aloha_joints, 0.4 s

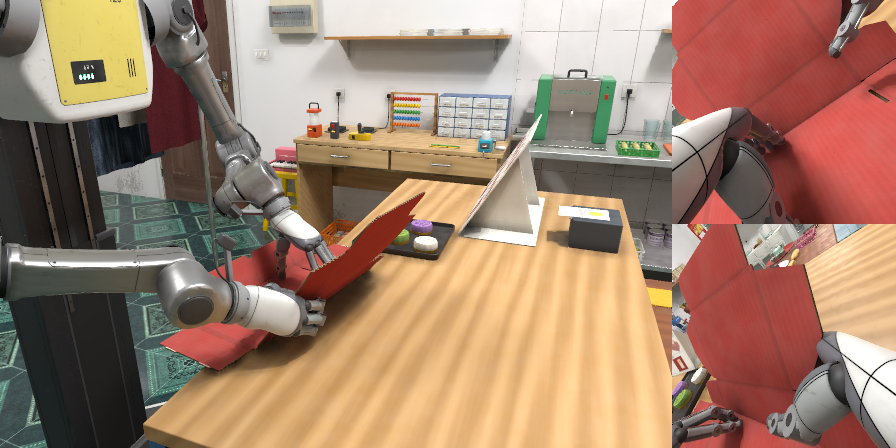R joints 24 41 -61 99 53 -14 77, 551 -48 919, -17 91 -38, 96 6 -28, 32, tips 15 29 134, 25 80 136, 6 75 135, -11 76 132. L joints 7 28 -56 111 -12 -69 60, 471 107 868, 4 0 -100, -99 12 -4, 103, tips 9 7 133, 25 -111 135, 7 -113 135, -11 -113 131. Torso joints 915. Base. Camera 943 -759 1366, -38 85 -35, 91 41 -1
[0.122, 0.485, -0.978, 1.940, -0.214, -1.199, 1.040, 0.99, 0.009, 0.007, 0.133, 0.025, -0.111, 0.135, 0.007, -0.113, 0.135, -0.011, -0.113, 0.131, 0.413, 0.721, -1.063, 1.722, 0.928, -0.238, 1.344, 0.31, 0.015, 0.029, 0.134, 0.025, 0.080, 0.136, 0.006, 0.075, 0.135, -0.011, 0.076, 0.132, 0.915, 0.000, 0.000, 0.000]

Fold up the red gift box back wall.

[0.123, 0.484, -0.977, 1.934, -0.207, -1.199, 1.040, 0.99, 0.010, 0.006, 0.133, 0.025, -0.112, 0.135, 0.006, -0.115, 0.135, -0.011, -0.113, 0.131, 0.219, 0.561, -0.862, 1.736, 0.593, -0.366, 1.385, 0.00, 0.018, 0.059, 0.123, 0.023, 0.060, 0.131, 0.006, 0.068, 0.133, -0.011, 0.072, 0.131, 0.914, 0.000, 0.000, 0.000]
